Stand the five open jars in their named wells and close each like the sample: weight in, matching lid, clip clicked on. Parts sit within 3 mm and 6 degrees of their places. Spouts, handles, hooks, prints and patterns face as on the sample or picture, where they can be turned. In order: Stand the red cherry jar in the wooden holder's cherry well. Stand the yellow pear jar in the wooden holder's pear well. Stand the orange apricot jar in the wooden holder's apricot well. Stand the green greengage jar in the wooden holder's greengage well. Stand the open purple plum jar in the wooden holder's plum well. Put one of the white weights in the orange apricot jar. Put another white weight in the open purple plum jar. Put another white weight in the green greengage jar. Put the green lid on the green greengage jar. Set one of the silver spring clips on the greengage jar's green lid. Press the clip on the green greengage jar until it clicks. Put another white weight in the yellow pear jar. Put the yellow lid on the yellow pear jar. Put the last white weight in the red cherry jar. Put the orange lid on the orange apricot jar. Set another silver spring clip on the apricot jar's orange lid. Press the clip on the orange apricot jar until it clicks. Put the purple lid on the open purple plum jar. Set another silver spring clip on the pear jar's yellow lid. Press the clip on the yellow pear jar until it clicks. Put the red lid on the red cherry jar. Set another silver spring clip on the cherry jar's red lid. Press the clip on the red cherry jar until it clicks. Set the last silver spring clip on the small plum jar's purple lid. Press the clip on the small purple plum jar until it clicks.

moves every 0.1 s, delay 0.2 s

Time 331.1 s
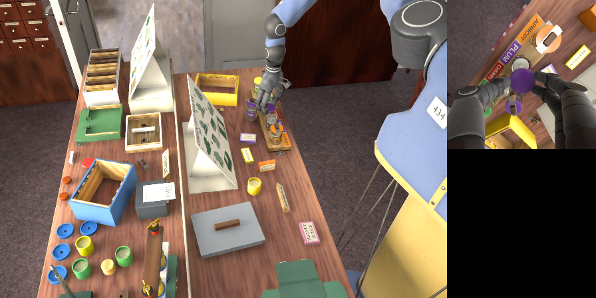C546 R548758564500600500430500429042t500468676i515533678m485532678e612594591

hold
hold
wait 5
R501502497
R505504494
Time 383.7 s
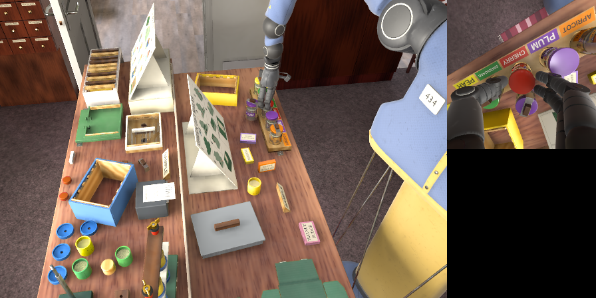C546 R550767583501600500458500409052t500462677i515537678m485537678e571574592

R492475503t500504500i500496500m500496500e517475496
R480475513500500500500t500512500i500488500m500488500
R467479522t500512500
R458484529500499500500t500511500i500489500m500489500
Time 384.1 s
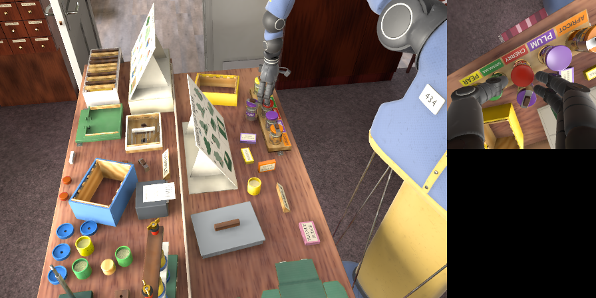C546 R548758584500600500458500409048t500464677i515535678m485535678e575566590

R454489531500499501500t500507498i500495499m500495499
R455491531499498501500t500503500i500498500m500498500
R454491532499498501500t500506498i500496499m500496499
R455490532499497501500t500514495i500490497m500489497
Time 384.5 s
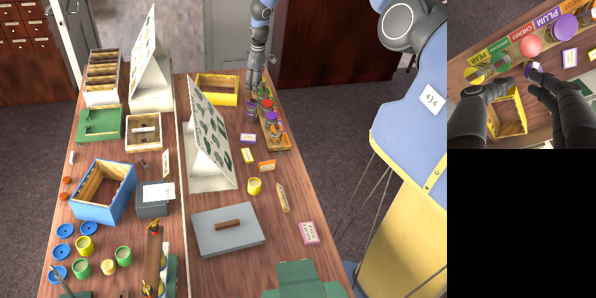C546 R531751597499600499459499409023t500477676i515523677m485523678e574566590

R454491531499497502500t500501500i500499500m500499500
R455491530499496502500t500494502
R453491528499496502500i500504502m500505502
R451491524499496502500
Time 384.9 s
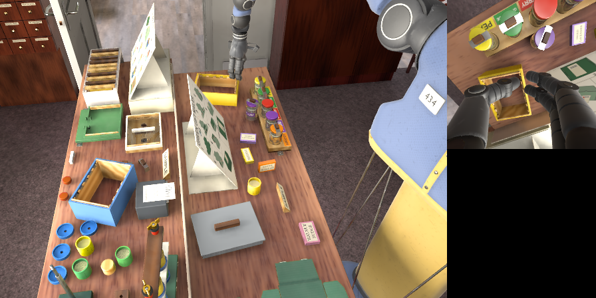C546 R512747611498600497463496407012t500484674i515518676m485518677e569571590

R447491521499497502500
R446491513499496502500
R444491503499496502500
R445491491499496502500
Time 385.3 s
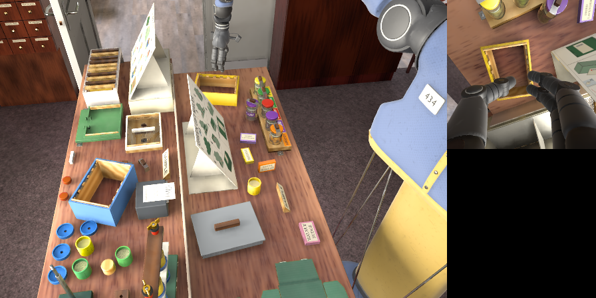C546 R492743622496600494469493405021t500477676i515521678m485521678e563579590

R447491482499497501500
R451491472499496501500
R455492464499496502500
R459493458499496502500
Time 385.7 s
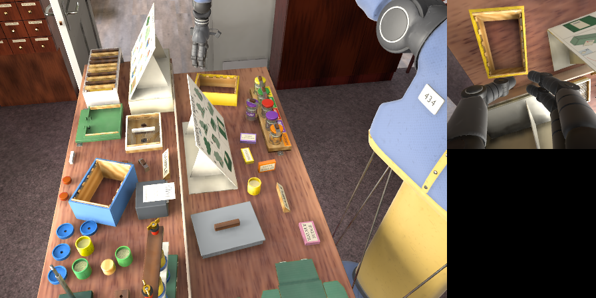C546 R470738619494599491475489404022t500477676i515521678m485521678e555589590

R463496455499496502500
R464504452498496502500
R465511451498496502500
R466516452498497502500
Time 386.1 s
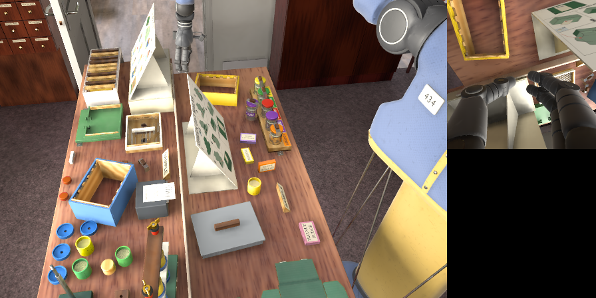C546 R454735601492599488481487403022t500477676i515521678m485521678e551599590

R467519452498497502500
R467520453498496501500
R468520454498496501500
R469520454498497501500
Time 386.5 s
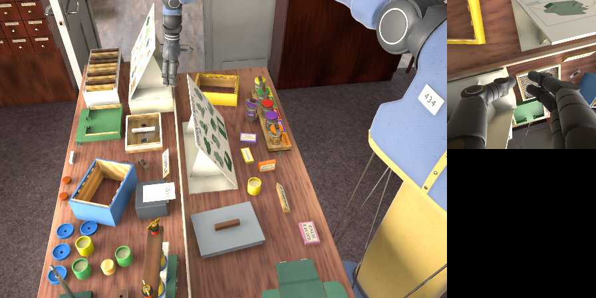C546 R442742582490598485486483402022t500477676i515521678m485521678e546623588

R470519454498497501500e490523491
R471519454498496501500
R472519455498496501500
R472521455498497501500
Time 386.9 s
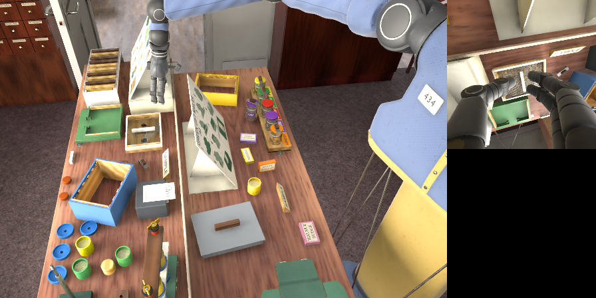C546 R430749562490598481493480402022t500477676i515521678m485521678e537644580

R472520456498497501500
R471520454498497501500
R472520454499497501500
R472520455499498501500
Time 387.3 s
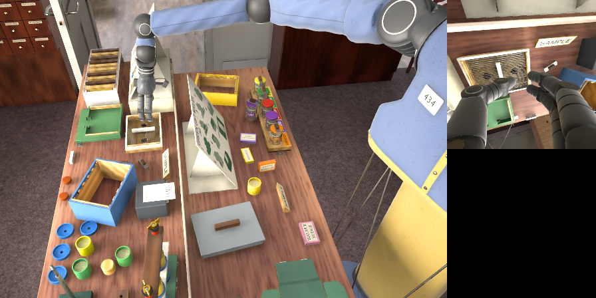C546 R418756543491597477498477403022t500477676i515521678m485521678e526658567

R472520455499499501500
R472521455499499501500
R474522459
R479523467
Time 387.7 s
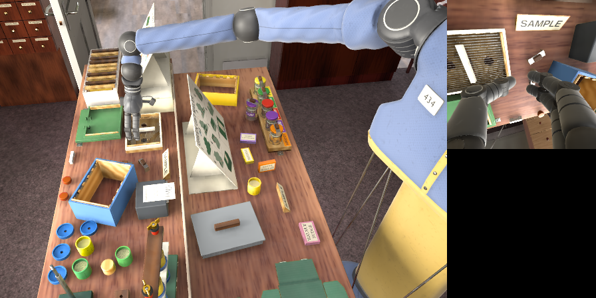C546 R406764524491596474502475403022t500477676i515521678m485521678e514667552

R485521476500500501500
R491517487
R495512494
R497507498
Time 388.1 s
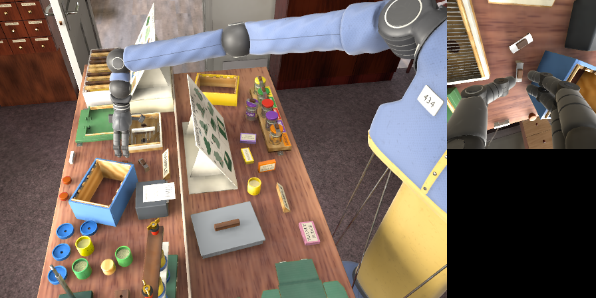C546 R399772512490596474502474403022t500477676i515521678m485521678e508672542

hold
hold
hold
hold
R499508500
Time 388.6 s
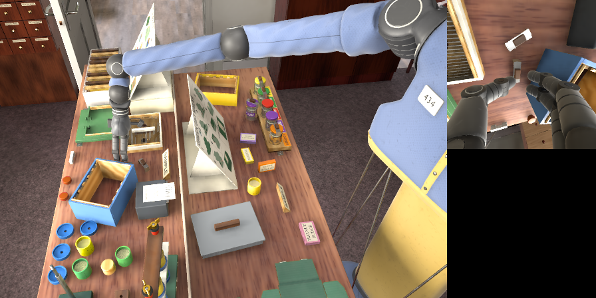C546 R398774511490596474503474403022t500477676i515521678m485521678e508672541

R498514500
R498520499500501500500
R497521499
R498518500
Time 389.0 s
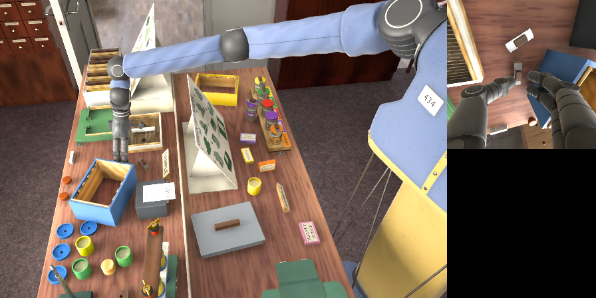C546 R398778511490596474502474403022t500477676i515521678m485521678e507674539

R498513500
hold
hold
Rt500503500i500496500m500496500
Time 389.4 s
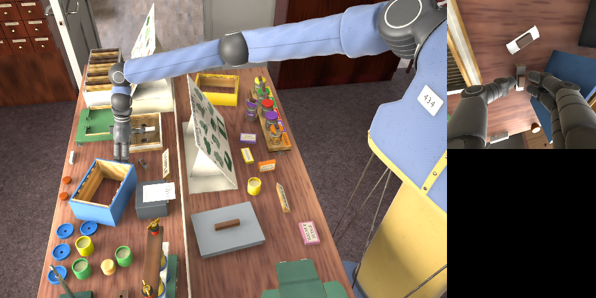C546 R398783511490596474502474403022t500477676i515521678m485521678e507676537

Rt500504500m500495500
Ri500495500m500495500
Rt500504500i500495500m500495500
Rt500504500i500495500m500495500
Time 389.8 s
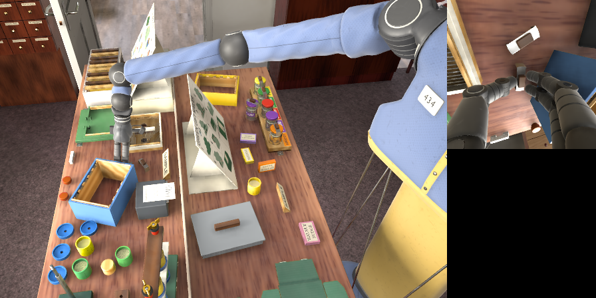C546 R398783511489596474502474403014t500480676i515518678m485517678e507676537

Rt500499500i500499500m500499500
R499503499t500504498i500497498m500496498
Rt500510496i500493497m500492497
Rt500514494i500490496m500490496
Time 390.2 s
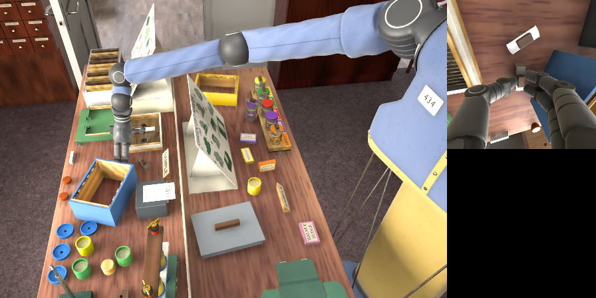C546 R398783511489596474502474403012t500481676i515515678m485515678e507676537

hold
Rt500513495m500490496
hold
hold
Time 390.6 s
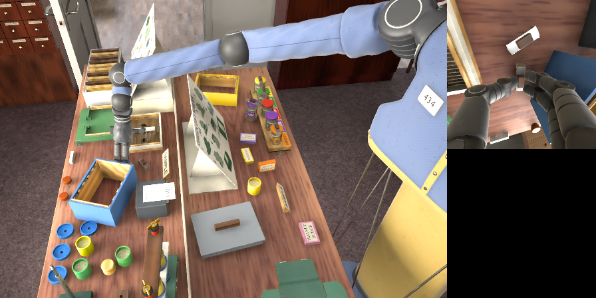C546 R398783511489596474502474403009t500483675i515514677m485514678e507676538

R498497500
R498490500
R500479504
R504472510
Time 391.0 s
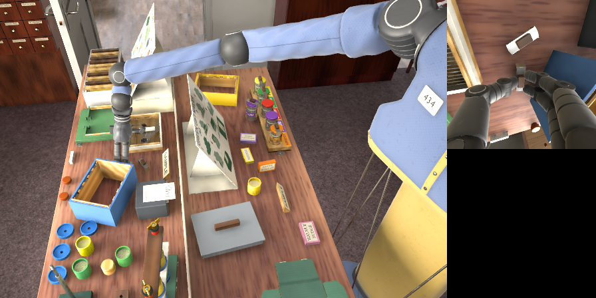C546 R398781511489596474502474403009t500483676i515514677m485514678e508675539

R510469523500501500500
R515471534500502499500
R519475543500504499500
R521479545500506500500
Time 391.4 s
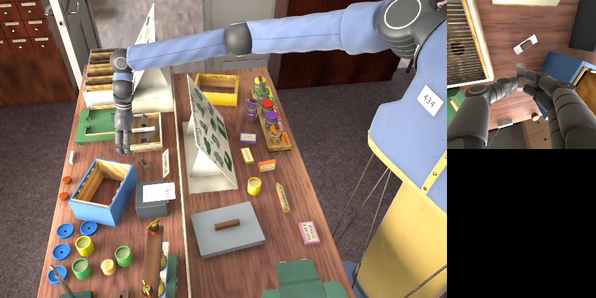C546 R402768520489596475500475403009t500483676i515514677m485514678e513669550

R522481547501508500500
R521481546501509499500
R521481545501511499500
R521482546501513500500
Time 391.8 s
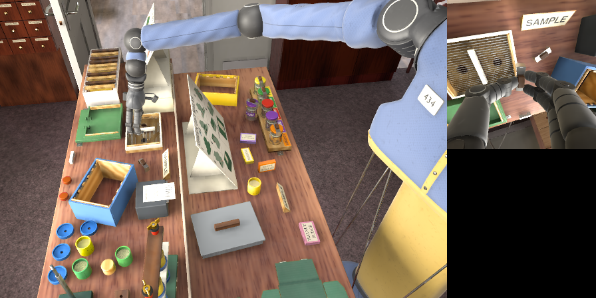C546 R412759539486596477490476403009t500483676i515514677m485514678e525660566

R521482546501514500500
R520482546500514499500
R519482544501514499500e534431536
R518483542501514500500e531421532
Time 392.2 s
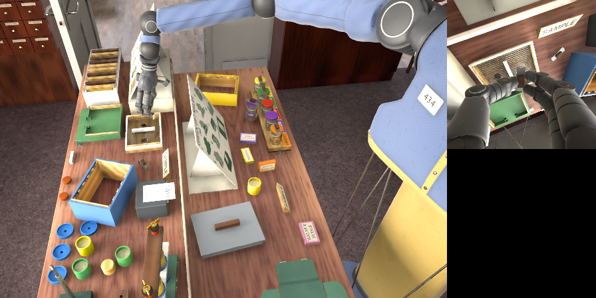C546 R422751559483597482471477407009t500483676i515514677m485514678e538646580

R520483540501513500500
R522483539501513500500e523407518
R526482538501513499500e521401512
R532481538501514499500e521401506
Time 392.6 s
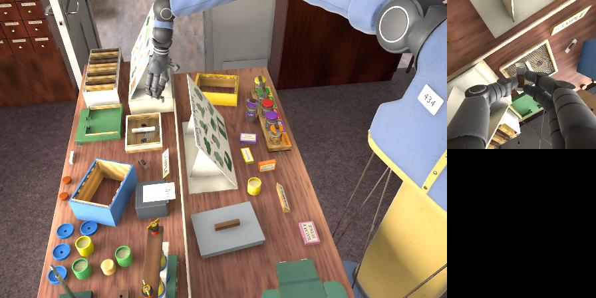C546 R432743576480597487454479414009t500483676i515514677m485514678e546622588

R536480536501514499500
R540481531501515499500
R544482527501515499500
R547485521501514499500
